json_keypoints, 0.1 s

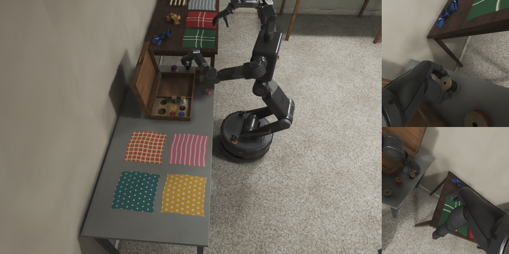R 421 -302 1122, 0 1 -100, 98 17 0, 96, tips 15 -12 123, 21 106 124, 4 106 125, -13 107 122, -28 104 102. L 630 -42 844, 0 0 -100, -91 42 0, 29, tips 14 -23 124, 24 -69 126, 6 -66 125, -10 -41 58, -22 -41 53. Base. Camera -55 1702 2336, 22 -58 -78, -94 -34 -2
{"right": {"points": [421.5, -303.1, 1241.9, 364.4, -312.3, 1121.9, 478.6, -292.3, 1122.0], "thumb": [14.9, -12.0, 123.1], "index": [21.1, 105.6, 124.2], "middle": [3.9, 106.3, 125.3], "ring": [-12.6, 106.7, 121.6], "little": [-28.2, 104.3, 102.2]}, "left": {"points": [629.9, -41.8, 964.5, 607.6, -31.4, 844.5, 652.2, -52.3, 844.5], "thumb": [14.3, -23.3, 124.2], "index": [24.1, -69.0, 125.6], "middle": [5.8, -66.2, 125.0], "ring": [-9.8, -41.1, 58.0], "little": [-21.5, -40.7, 52.7]}, "base": [0.0, 0.0, 0.000]}

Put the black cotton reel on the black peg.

{"right": {"points": [421.2, -302.9, 1242.0, 364.2, -312.2, 1121.9, 478.5, -292.2, 1122.1]}, "left": {"points": [629.9, -40.9, 990.5, 614.4, -33.7, 870.4, 645.5, -48.2, 870.5], "thumb": [16.0, -39.9, 120.4], "index": [22.7, -59.3, 123.5], "middle": [5.7, -59.1, 122.0], "ring": [-9.9, -41.3, 57.6], "little": [-21.3, -41.0, 52.1]}}
